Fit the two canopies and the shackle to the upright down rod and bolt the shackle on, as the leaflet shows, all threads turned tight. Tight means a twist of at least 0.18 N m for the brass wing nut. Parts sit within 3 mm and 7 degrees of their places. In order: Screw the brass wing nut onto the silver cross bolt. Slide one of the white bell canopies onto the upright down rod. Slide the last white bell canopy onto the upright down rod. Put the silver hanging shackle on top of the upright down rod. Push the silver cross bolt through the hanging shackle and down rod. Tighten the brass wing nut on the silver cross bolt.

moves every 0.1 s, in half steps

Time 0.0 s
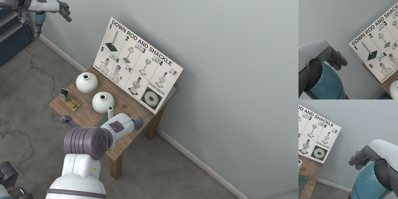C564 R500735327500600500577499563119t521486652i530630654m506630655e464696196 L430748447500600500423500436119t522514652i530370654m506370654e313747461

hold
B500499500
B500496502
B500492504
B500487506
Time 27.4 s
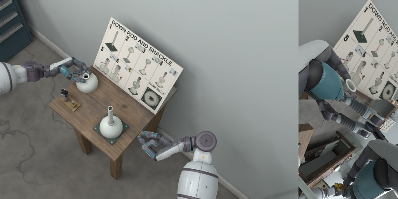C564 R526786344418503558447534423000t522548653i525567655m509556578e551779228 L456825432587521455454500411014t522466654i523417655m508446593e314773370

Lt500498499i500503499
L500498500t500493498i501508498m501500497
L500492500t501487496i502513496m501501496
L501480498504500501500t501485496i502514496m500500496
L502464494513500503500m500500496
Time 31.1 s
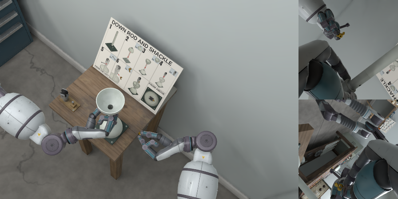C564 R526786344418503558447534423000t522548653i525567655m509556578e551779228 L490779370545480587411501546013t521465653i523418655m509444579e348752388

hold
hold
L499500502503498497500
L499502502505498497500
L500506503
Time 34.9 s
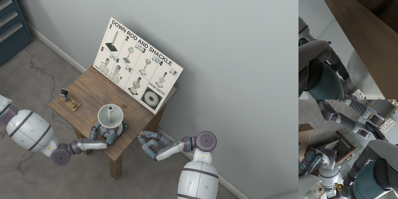C564 R526786344418503558447534423000t522548653i525567655m509556578e551779228 L490819370544477587411502545023t521472653i522412655m509445585e354773381

Lm500500507
Lm500502505
Lm500501504
hold
Lm500499502
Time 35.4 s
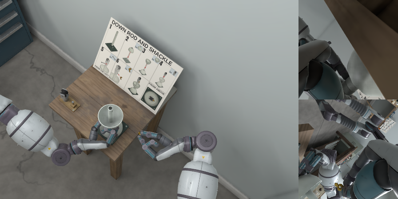C564 R526786344418503558447534423000t522548653i525567655m509556578e551779228 L490819370544477587411502545022t521472653i522412655m509446592e354773381

L498500499t500498500i500503500
L496500492t500495500i500506500
L491500482t500502500i500498500
L481498466497500497500t500506500i499494500
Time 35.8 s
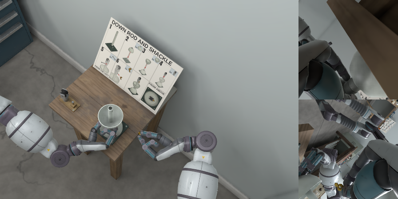C564 R526786344418503558447534423000t522548653i525567655m509556578e551779228 L489819369544477587411502545019t521469653i522415655m509445593e354774381

L471496453491500495500t500501500i500499500e486512491
L465486445478498492500t500501500i500499500e481512492
L461474450465496486500t500503500i499497500e474512491
L457466464448492481500e459512490
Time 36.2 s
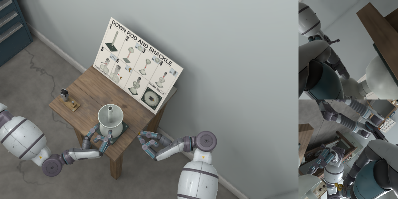C564 R526786344418503558447534423000t522548653i525567655m509556578e551779228 L481817358541491591411516542027t521475653i522409655m509445593e350776379

L453460482438490475500e448504491
L448458501432490472500i500499499e435492493
L444462511431490471500e425484493
L444464524431490471500e419472495
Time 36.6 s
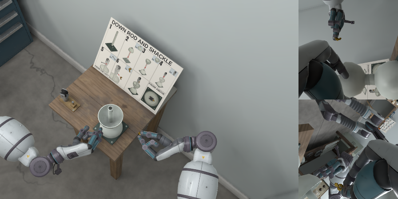C564 R526786344418503558447534423000t522548653i525567655m509556578e551779228 L471810358537527589415549520029t521476653i522408654m509445593e337775377

L443466531431490471500e413460495
L442470538429490472500e407452493
L444472542428490471500e402446489
L445476545429490470500e401438485
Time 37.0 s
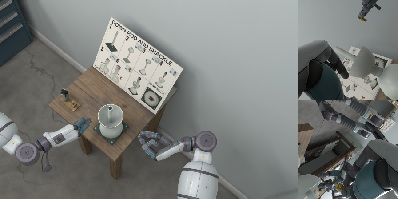C564 R526786344418503558447534423000t522548653i525567655m509556578e551779228 L459806365540560569427566485029t521476653i522408654m509445593e319766376

L445480548431490471500e399432481
L445480551429490472500e401428475
L445484553428490471500e402426468
L447486555428490471500e409428463
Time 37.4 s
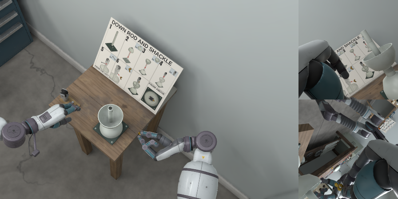C564 R526786344418503558447534423000t522548653i525567655m509556578e551779228 L449803374551578537442563447029t521476653i522408654m509445593e299752371

L447490557428492471500e414428460
L447494557428492471500e425434459
L445496561426490470500
L445498563426490470500
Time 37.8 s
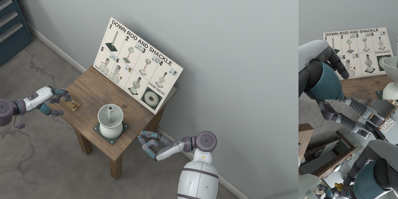C564 R526786344418503558447534423000t522548653i525567655m509556578e551779228 L439802384566575500457538418029t521476653i522408654m509445593e284738363

L442504566428490471500
L439508574435492475500
L438512578445494478500
L448518569465496486500
